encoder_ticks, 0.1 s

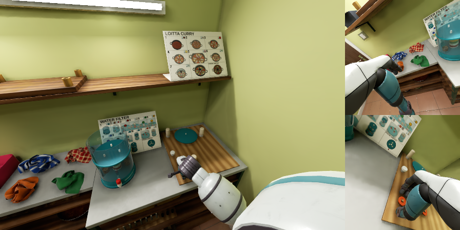R joints -1 27 -2 122 -1 -81 37, 502 -378 30, -1 -11 -99, 91 -42 4, 42, tips 21 27 154, 33 89 154, 9 89 154. L joints 22 64 -8 129 50 -81 38, 550 372 286, 0 0 -100, -100 0 0, 119, tips 21 13 152, 30 -130 154, 6 -130 154. Torso joints 558. Base. Head -33 31. Camera 118 -49 761, 72 -47 -52, -55 -84 0
2039,2356,2027,3439,2032,1130,2469,42,21,27,154,33,89,154,9,89,154,2295,2774,1959,3515,2611,1126,2483,119,21,13,152,30,-130,154,6,-130,154,558,0,0,2048,1671,2401

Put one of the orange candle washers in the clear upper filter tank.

2039,2356,2026,3438,2030,1133,2469,33,21,33,154,33,86,155,9,84,154,2297,2774,1958,3515,2611,1125,2483,119,21,13,152,30,-130,154,6,-130,154,557,0,0,2048,1671,2401
